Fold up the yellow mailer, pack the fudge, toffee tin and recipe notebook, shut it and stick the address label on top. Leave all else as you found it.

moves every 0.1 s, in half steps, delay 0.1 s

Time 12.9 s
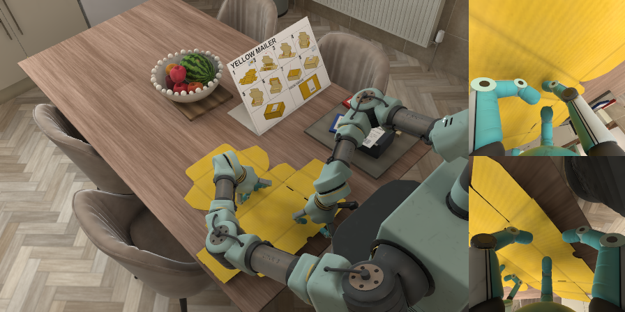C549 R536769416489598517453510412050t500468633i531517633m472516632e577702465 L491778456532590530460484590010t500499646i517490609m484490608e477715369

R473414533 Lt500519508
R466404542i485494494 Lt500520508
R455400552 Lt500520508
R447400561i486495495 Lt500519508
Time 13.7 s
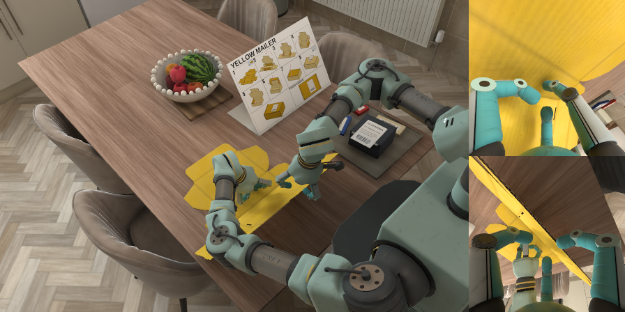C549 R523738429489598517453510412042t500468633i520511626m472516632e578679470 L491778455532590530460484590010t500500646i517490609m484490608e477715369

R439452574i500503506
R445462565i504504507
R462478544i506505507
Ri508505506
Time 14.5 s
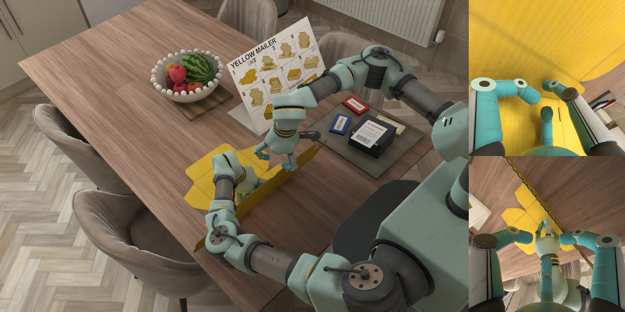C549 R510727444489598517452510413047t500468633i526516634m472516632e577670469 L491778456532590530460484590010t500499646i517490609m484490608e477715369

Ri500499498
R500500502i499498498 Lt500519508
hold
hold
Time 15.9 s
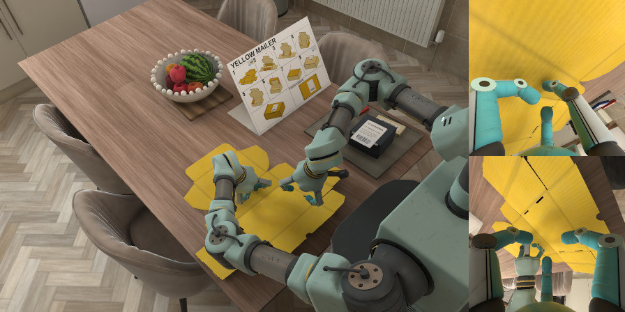C549 R528745425483595527451516414048t500468633i528516633m472516632e575680468 L491778456532590530460484590010t500500646i517490609m484490608e476715369

R547600448507500505500e464560465
R535606462507500505500e458536462
R524602474507500503500e449506459
R509580493e463498469
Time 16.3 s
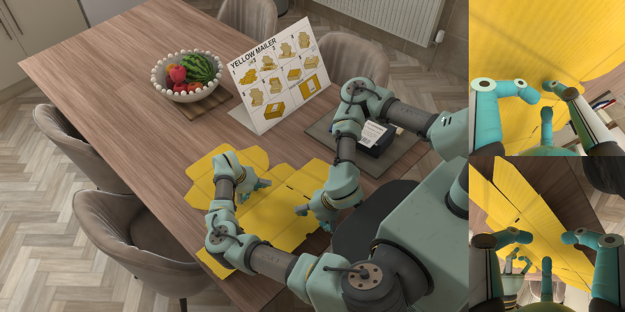C549 R536763415480593532451519415048t500468633i528516633m472516632e568690462 L491778456532590530460484590010t500499646i517490609m484490608e477715369

R492552511502500502500e489500492
R480528527e509504507
R477516532e516502514 L505530493
R482508525 L505508493
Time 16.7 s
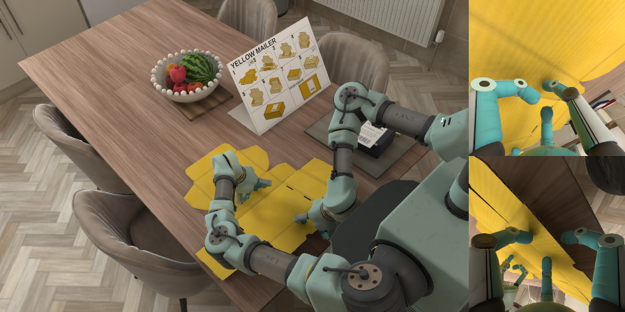C549 R535772417479592534451520415048t500468633i528516633m472516632e564690459 L491778456532590530460484590010t500499646i517490609m484490608e477715369

R490504512498500498500 L503486491496502501500t500516508
R497508505489500494500 L499468480498510500500
R500518500478500487500 L495456466500522500500
R504528499473500484500 L494460446504534499500t500496499
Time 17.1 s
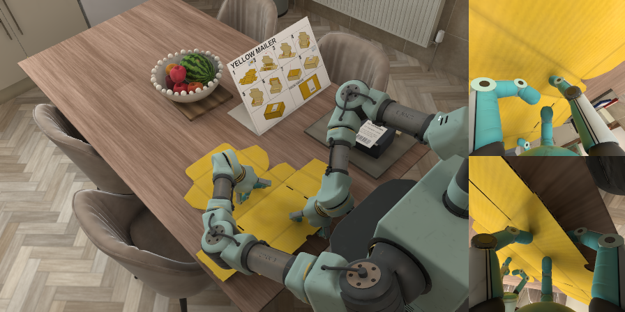C549 R532774420481593530451518415048t500468633i528516633m472516632e566690460 L491776454533590527463485592019t500514653i517490609m484490608e475714368

R506532497475500486500 L491474433504540497500t500488495
R504524497 L488488425504544497500t500488495
L487492427504546497500t500491495
Ri499499499 L487494427504548497500
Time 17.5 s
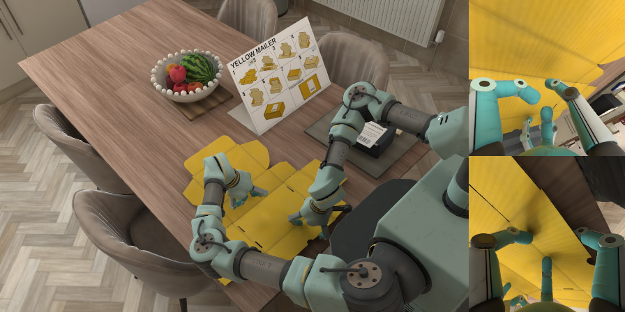C549 R533779419489598519452511413049t500468632i529517634m472516632e572695464 L489771442539590521486483598012t500503649i517490609m484490608e469710361

R502500500498500500500t500500501 L487496427504546497500
Ri498498498 L487496427504546497500
L487500431502544498500
L492516447502536498500
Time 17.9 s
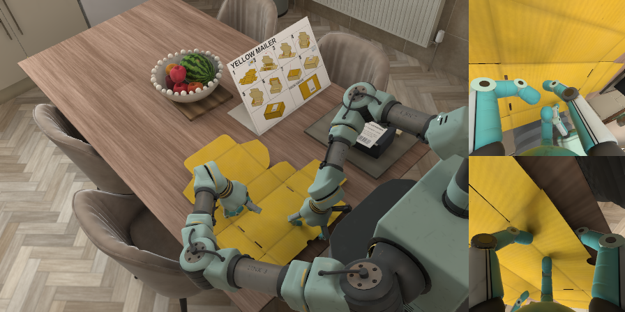C549 R533779419489598519452511413049t500468632i529517633m472516632e573696464 L487771430545589512513481597010t500500647i517490609m484490608e464708354

Ri498497498 L496534464502524498500
L501544482
L501544492
Ri497497498 L502538498
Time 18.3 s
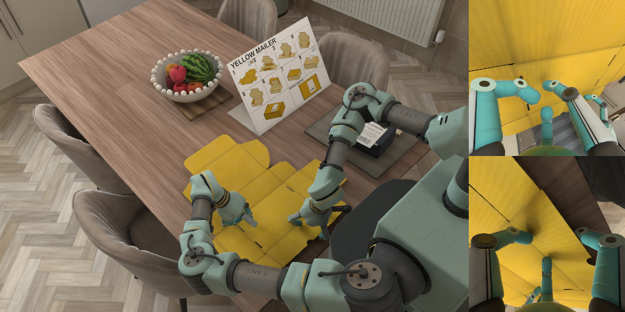C549 R533779419489598519452511413048t500468632i529517633m472516632e573696464 L486777423547588506526480594010t500500647i517490609m484490608e464709351

Rt500500501 L502536498498500502500
R502496500 L499536496
hold
L496532490t500503503
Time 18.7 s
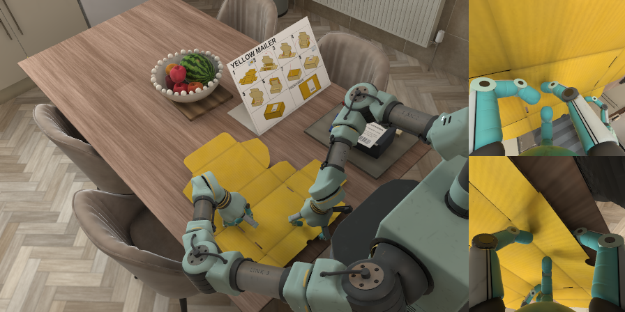C549 R533779419488598518452511413048t500468633i527516633m472516632e573696464 L487778425548588506526479594012t500496643i517490609m484490608e465710353

Rt500500499
Lt500505505
R498490500 Lt500505504
R491472509 Lt500506505
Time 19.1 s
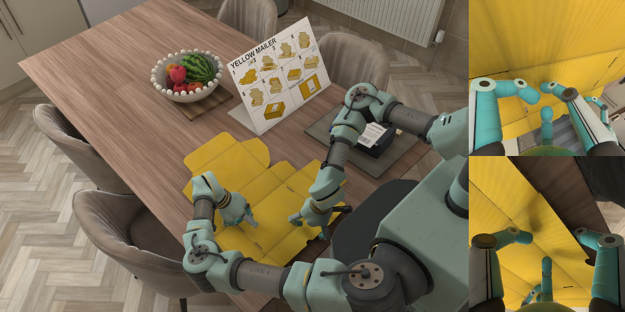C549 R533779419488598518452511413048t500468632i528516633m472516632e573696464 L487778425548588506526479594012t500496643i517490609m484490608e465710353

R483450519 Lt500507506
R465436538 Lt500508506
R452436554498500498500 Lt500509506
R442458566489500494500i495497496e517462518 Lt500510506
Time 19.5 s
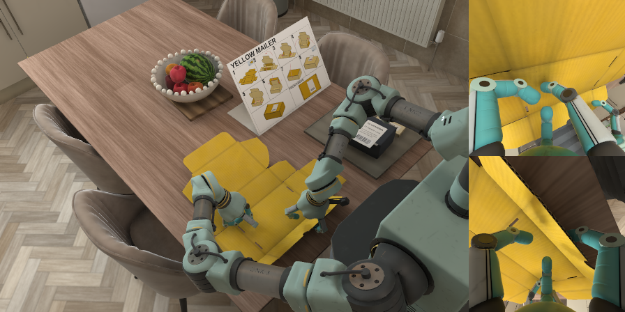C549 R530772423488598518452511413050t500468632i531516634m472516632e573692466 L486778425548588506526479594012t500496644i517490609m484490608e465710353

R436482571480500489500 Lt500510507
R440508566473500486500i492497495 Lt500510507
R447524559473500484500i490498495 Lt500511507
R461532547480500489500
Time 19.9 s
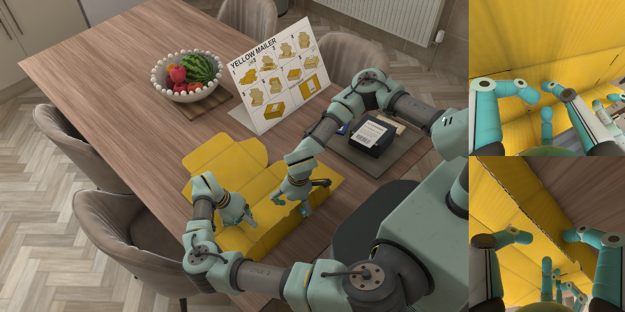C549 R520770433495600507453504412050t500468632i532516632m472516632e576688468 L486778424548588506526479594011t500497646i517490609m484490608e465710353

R471534535489500494500i490498497
R479530523
R483526521 Lt500512506
R487524518i490498500 Lt500512506
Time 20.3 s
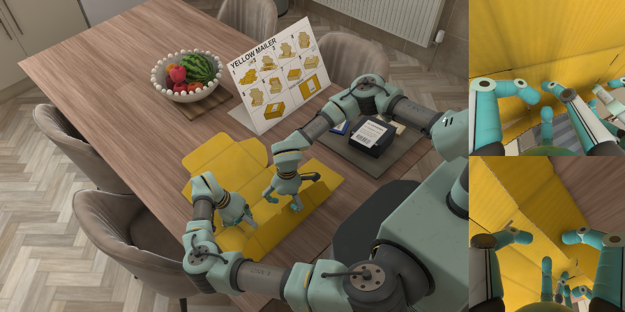C549 R516774438500600499453499412050t500468632i531516629m472516632e575691467 L486778424547588507526479594011t500498646i517490609m484490608e465710353

R490522516502502500500i488497501 Lt500513506
Ri486497502
Ri484497502
Ri483497502
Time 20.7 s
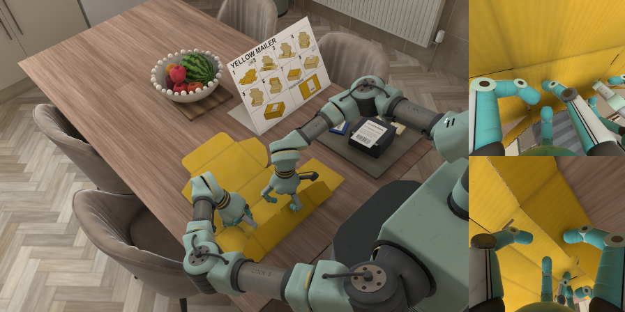C549 R515774439500600498453499412051t500468632i533517630m472516632e575692466 L486778424547588507526479594010t500499646i517490609m484490608e465710353

Ri483497502 Lt500513506
Ri482497502
Lt500513506
Ri481497501 Lt500513506
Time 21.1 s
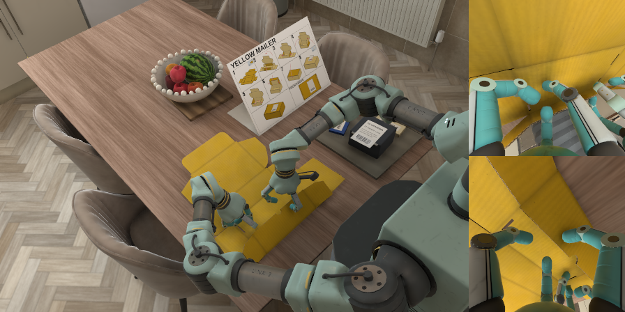C549 R515774438501600498453498412050t500468632i531516632m472516632e575692467 L486778424547588507526479594010t500499646i517490609m484490608e465710353

hold
Ri481498500 Lt500513506
Ri481498500
Ri480498499
hold
Ri480498499 Lt500513507
Ri480498499
Ri479498498
Lt500512507
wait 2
R504502497509502505500 Lt500512507
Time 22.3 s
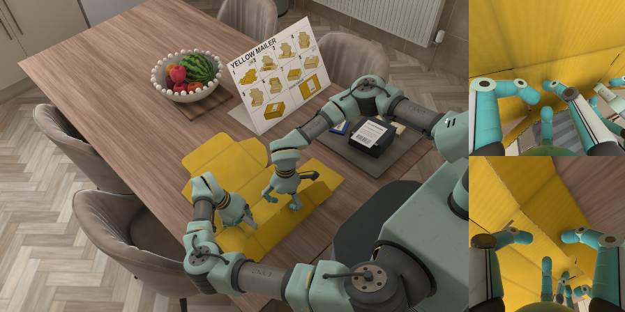C549 R516774438501600497454498411049t500468632i530516633m472516632e575692467 L486778424547588507526479594010t500500646i517490609m484490608e465710353

R518484483515502508500i479499497
R533470462527502514500i480499497
R544460446533502519500i486499496
R553448437529502518500i495499498
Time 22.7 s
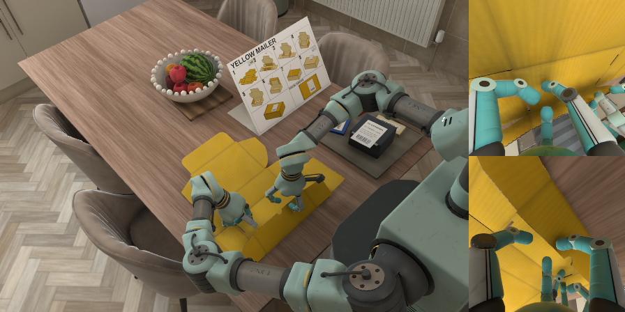C549 R519770435496600507453504412040t500468632i513516632m472516632e576689468 L486778424548587506526479594011t500498645i517490609m484490608e465710353

R551434441518500513500i502501499 Lt500515507
R532412473506502509500i506502500 Lt500515507
R514400512493504509500i509502501e539436526
R494422566479510520500i513500502e599470553
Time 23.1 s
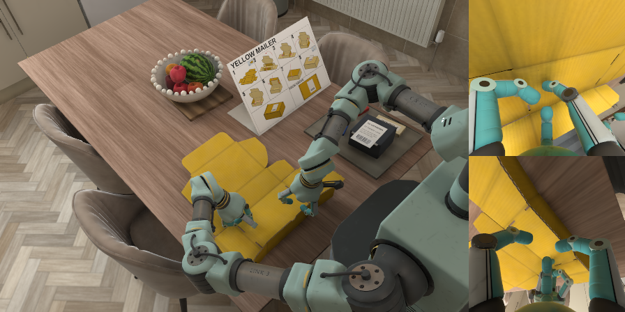C549 R526758427487598517452509413041t500468632i514516630m472516632e575681468 L486778424548588506526479594010t500499646i517490609m484490608e465710353

R485460610467514534500i512499502e650518565
R480494645457518545500
R479504665453520552500
R477508674452522554500i502501500
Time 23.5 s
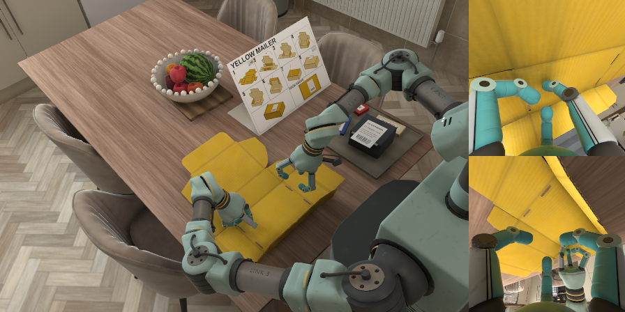C549 R523750445469595499446481418047t500468632i526515632m472516632e597681478 L486778424548588506526479594010t500499646i517490609m484490608e465710353

R477508674452524554500
R474510672450524554500
R474512670452524554500
R474516654457522551500
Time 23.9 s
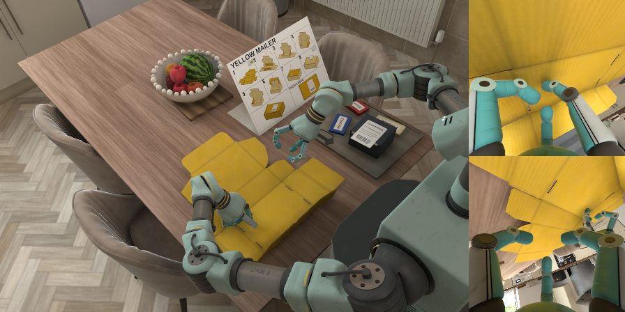C549 R518751474440577479448442437048t500468632i527516632m472516632e621696481 L486778424548588506526479594010t500499646i517490609m484490608e465710352

R474522634463520546500
R473536599469516537500
R471558559478512528500
R469576521486506516500
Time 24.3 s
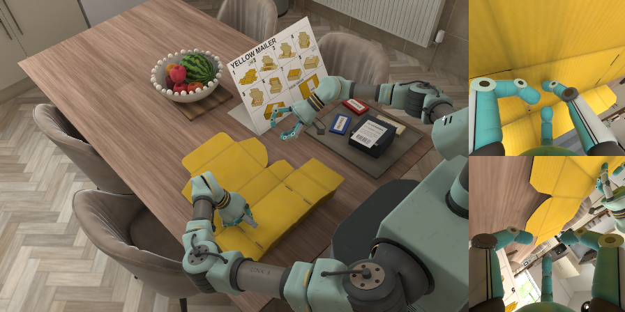C549 R513755497420554472460418458048t500468632i527516632m472516632e620709476 L486778424548588506526479594010t500499645i517490609m484490608e465710353

R469586495
R475574486
R486546486
R493518493 Lt500515508
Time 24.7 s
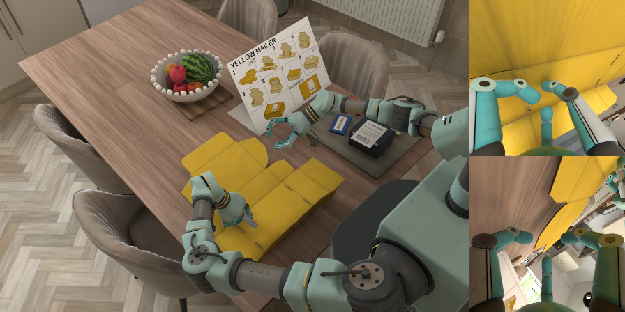C549 R509768497417548471464415462048t500468632i527516632m472516632e609719471 L486778424548588506526479594010t500499645i517490609m484490608e465710353

hold
hold
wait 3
R496498499
Lt500516508
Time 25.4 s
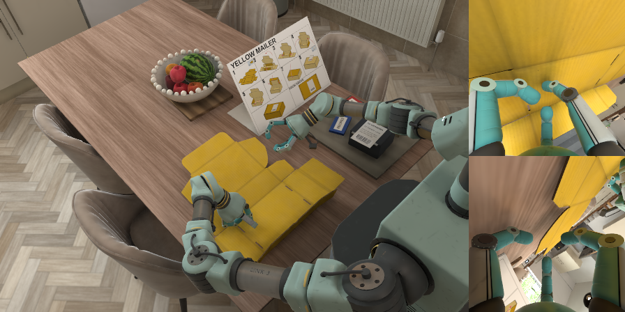C549 R508770496417548471463415462048t500468632i527516632m472516632e608720470 L486778424548588506526479594010t500499646i517490609m484490608e465710353

hold
hold
R480508487508500489500
R460516478517498479500
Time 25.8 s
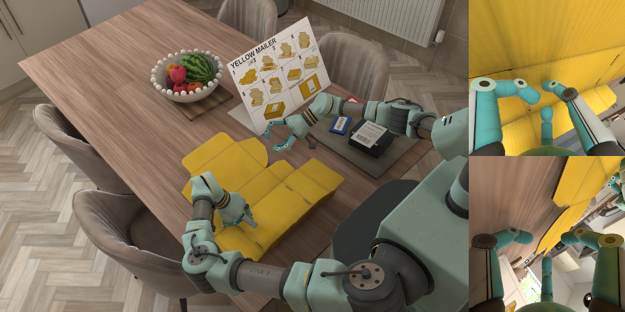C549 R508770496417549471463415462048t500468632i527516632m472516632e607720470 L486778424548588506526479594010t500499646i517490609m484490608e465710353

R444518466522498474500
R440516463521498477500
R438510455
R439504449t500499501 Lt500517508
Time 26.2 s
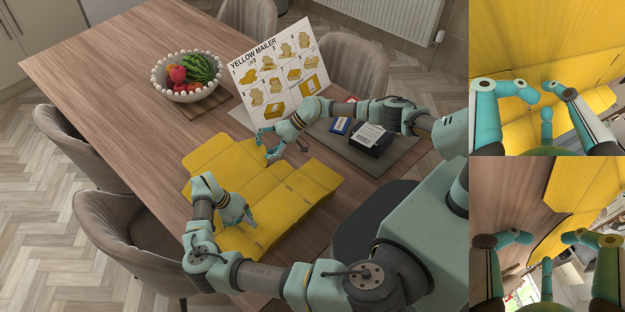C549 R499773491425562477453426452047t500469632i527516632m472516632e602717470 L486778424548588506526479594010t500499646i517490609m484490608e465710353

R446498450502500498500
R454494455 L501532494
R471494470 L501516494
R486494486 L499500492501500504500
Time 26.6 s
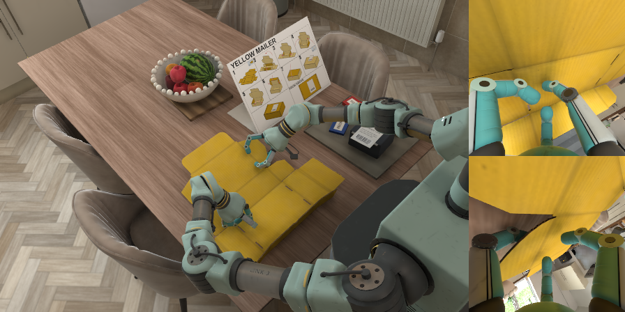C549 R490773483427564478451428451048t500468633i527516632m472516632e596716469 L486778424548588506526479594010t500499646i517490609m484490608e465710353

L488488476511506504500t500516507
L473478460525512506500
L459476436540520508500t500509503
L451478419550526508500t500492497
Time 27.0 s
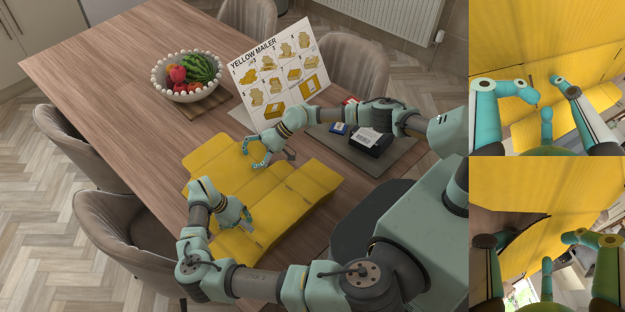C549 R489773483427564478451428451048t500468633i527516632m472516632e595715468 L482776420546588511531472591019t500515653i517490609m484490608e462709346

L455490406556530509500t500487495
L462498403556530509500t500487494
L473506405554528508500t500492496
R504496497498500502500 L483514418546524507500
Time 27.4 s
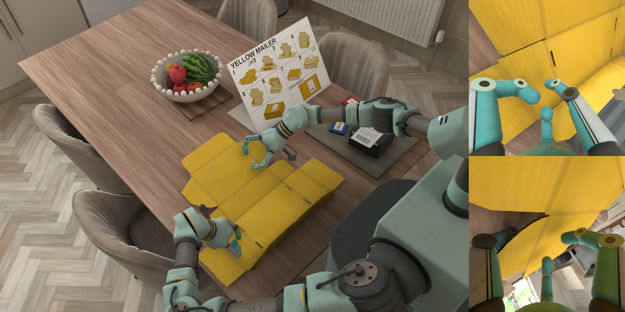C549 R489772482427564478451428451048t500468633i527516632m472516632e595715469 L475775404544584532548448571011t500503648i517490609m484490608e458709321

R508484497494498511500 L491524445531516505500t500498499
R514472496487494522500 L498530474
R519464495488488528500 L503532493
R521462493494484529500 L504530499
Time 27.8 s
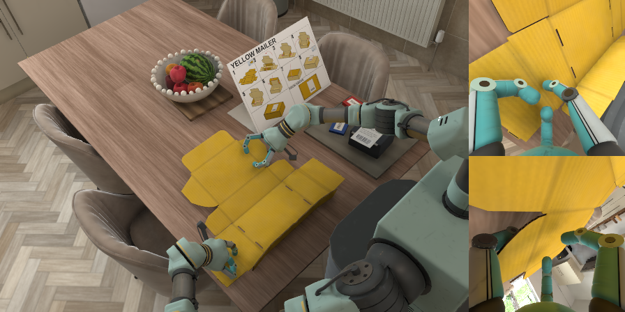C549 R490770481423557474458422454048t500468633i527516632m472516632e597717468 L473779396545579542555438556010t500500647i517490609m484490608e460711305

R520464489508478525500 L504528499
R520468483522472521500
R517472481529470516500
R519474481531470515500t500501499 Lt500497499
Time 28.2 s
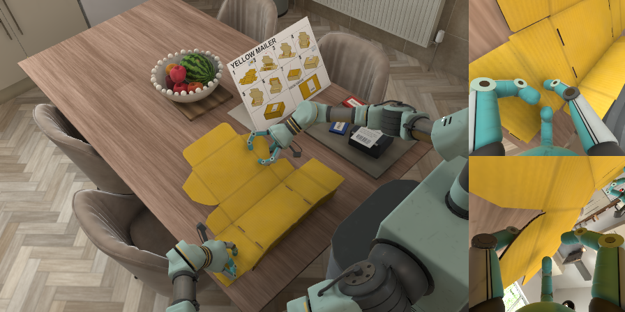C549 R493763479419548465477420444048t500467633i527516632m472516632e602720468 L472779396545578543555437555011t500502647i517490609m484490608e460712305

R521476478531470515500 Lt500496499
R525478478531468517500
R527478478531468517500
R529478475529468518500 Lt500495499
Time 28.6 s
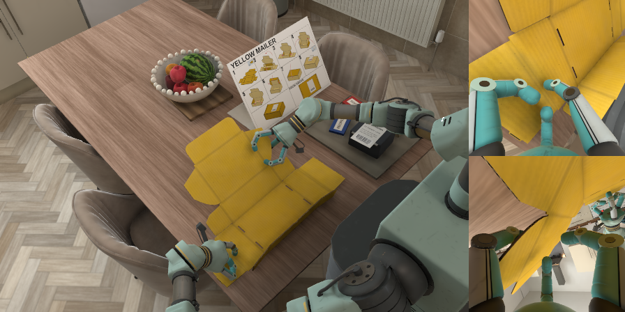C549 R497759475421547460496431427048t500468633i527516632m472516632e606719470 L473779396546578543555437555011t500502647i517490609m484490608e460712305

R529478475529470518500 Lt500495499
R529480475529470518500 Lt500495499
R529482475529470520500 Lt500495499
R530484475529470520500 Lt500494498
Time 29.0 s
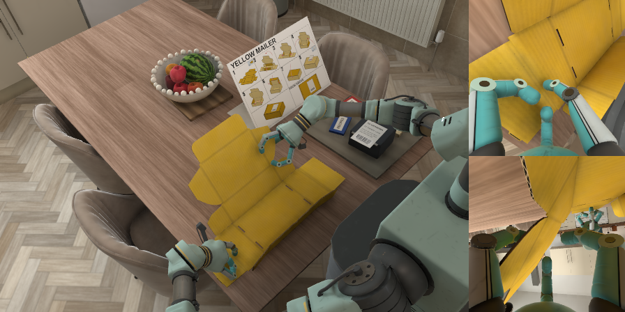C549 R502756471424546454517446417048t500467633i527516632m472516632e610718471 L473779396546578543555437555010t500501647i517490609m484490608e460712305

R530488475529470520500
R532490475529470520500t500502499
R532492475529470520500
R534494472529472520500t500502500
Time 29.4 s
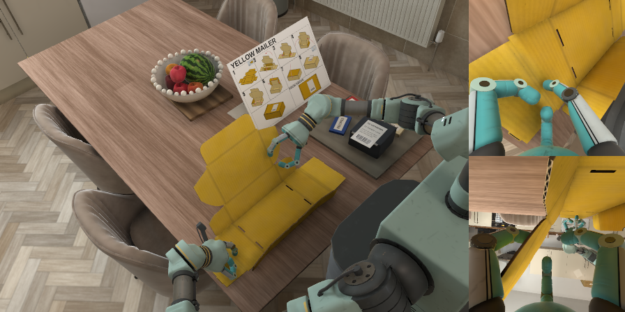C549 R507754466427546449538465415048t500467633i527516632m472516632e615718472 L473779396546578543555437555010t500501647i517490609m484490608e460712305

R534496472529472520500
R534498472527470520500 Lt500494497
R536500472528470522500t500503500
R536502470530472522500t500503501 Lt500493497
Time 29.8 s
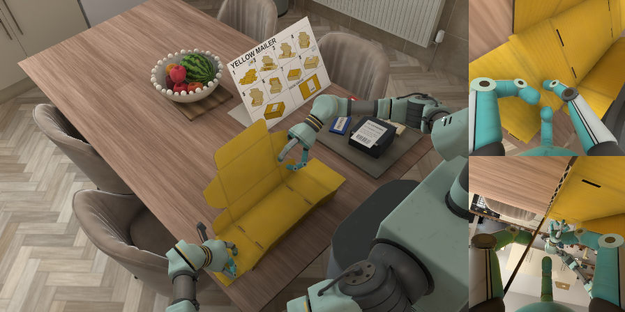C549 R514753462431546444556486418048t500467633i527516632m472516632e620718473 L473779396546578543555437555010t500501647i517490609m484490608e460712305

R539506465532474521500
R541510463533476519500t500502501
R542516461535476519500
R544522459535476519500
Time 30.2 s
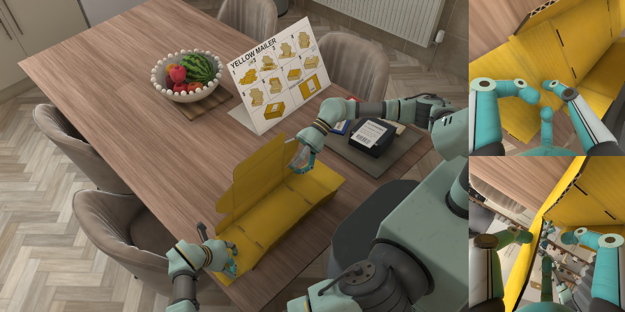C549 R521754456433549443568509428048t500468635i527516632m472516632e626718472 L473779396546578543555437555010t500500647i517490609m484490608e460712305

R544530459535476519500t500502500
R544536459535476517500 Lt500493497
R544542461533478515500t500501500
R542548461528480514500
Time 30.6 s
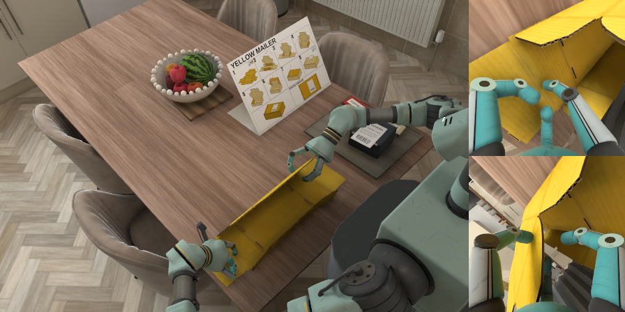C549 R529760449436553445576532443047t500468635i527516632m472516632e634719471 L473779396546578543555437555010t500500647i517490609m484490608e460712305

R537548466520486509500
R530544471511490504500t500501500 Lt500493496
R519530481t500502500
Rt500505499
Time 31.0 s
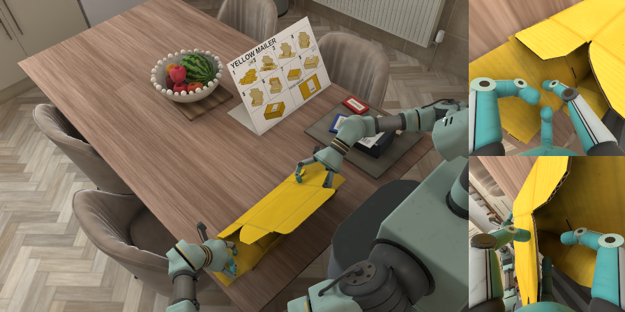C549 R535767444436556447577544453051t500463636i527516632m472516632e640721469 L473779396546578543555437555010t500500647i517490609m484490608e460712305

Rt500508499
Rt500511498
Rt500512498
Rt500513498m500500501
Rt500514498
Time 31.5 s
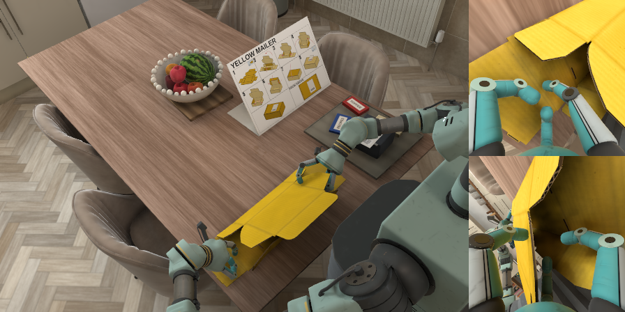C549 R535767444435555447576545454052t500461637i527516632m472516632e642722469 L473779396546578543555437555010t500500646i517490609m484490608e460712305

Rt500514498 Lt500493498
Rt500515497
Rt500515497
Rt500509497i498498499m502498499
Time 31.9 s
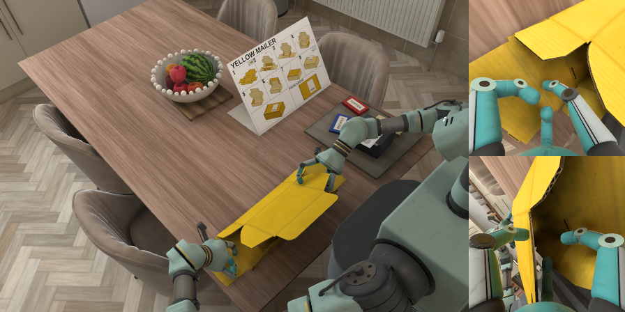C549 R535767444435555447576546454051t500462637i527516632m472517633e642722469 L473779396546578543555437555010t500500647i517490609m484490608e460712305

Rt500509496i495497498m505497498
hold
Rt500509496i497498499m502498499
Rt500508497i501500500m499500500
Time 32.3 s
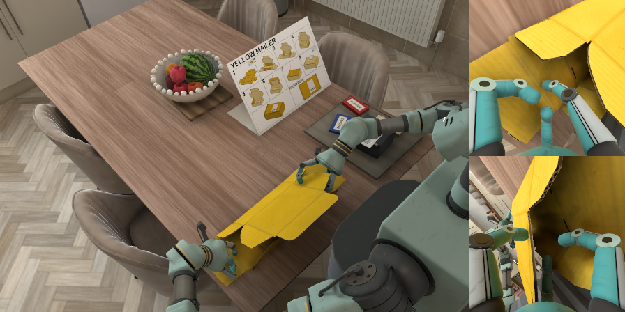C549 R535767444435555447576545454046t500461636i523514631m476514632e642722468 L473779396546578543555437555010t500500647i517490609m484490608e460712305

Ri502501501m498501501 Lt500493496
Rt500507498m498501501
Ri502501501m498501501
Rt500507499i502501501
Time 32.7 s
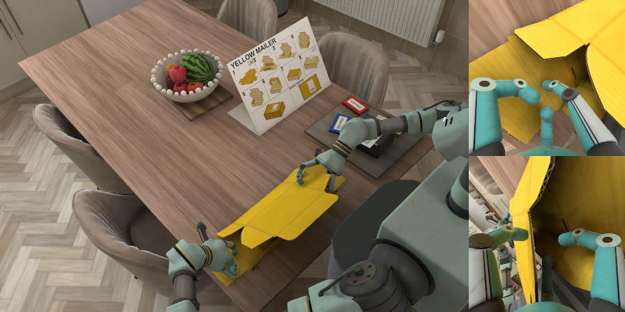C549 R536768443436555446577544454049t500461636i525514631m475515632e641722468 L473779396546578543555437555010t500500647i517490609m484490608e460712305

hold
hold
Rm499500500
hold
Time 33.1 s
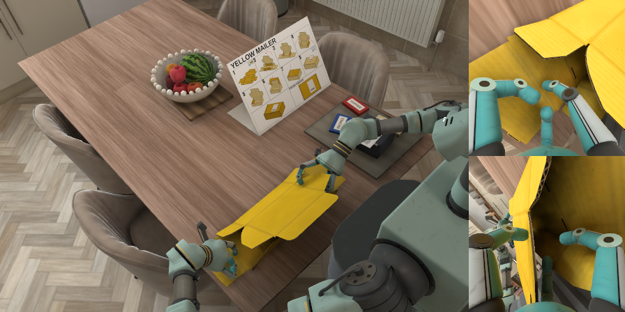C549 R536768443436555446577544454050t500461636i526515632m474515633e641722468 L473779396546578543555437555010t500500647i517490609m484490608e460712305

R496502499t500506498 Lt500494497
R482482513493504491500
R464456530484510488500m499500500
R452444542475516486500t500505499
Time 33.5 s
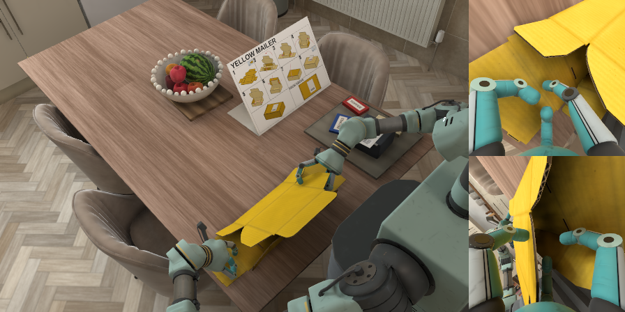C549 R534767444437555446577542453049t500463635i526515632m473516633e641722469 L473779396546578543555437555010t500500646i517490609m484490608e460712305

R450444544469522483500i501501500
R452452540467524481500t500502499 Lt500493497
R454460540465524481500t500502498
R453470538465522481500
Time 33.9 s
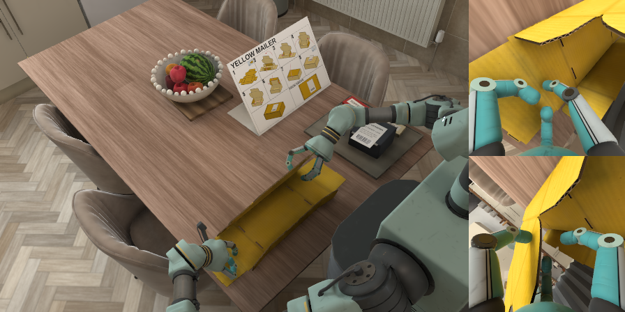C549 R526758451435552444574524437048t500467634i527516632m472516633e633719471 L473779396546578543555437555010t500500646i517490609m484490608e460712305

R455478537465522481500t500502498
R457484535467524481500t500500499
R461486535469526481500
R469490537471526480500t500499501
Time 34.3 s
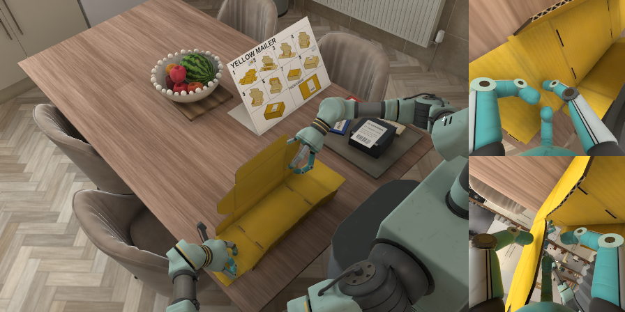C549 R518754458433548443566501425047t500468632i527516632m472516633e625718472 L473779396546578543555437555010t500500647i517490609m484490608e460712305

R484494543475524482500t500500501 L504524497
R517496554484516488500 L504510497
R550498563 L504492497
R574502571499502496500 L502480500491490497500t500492497
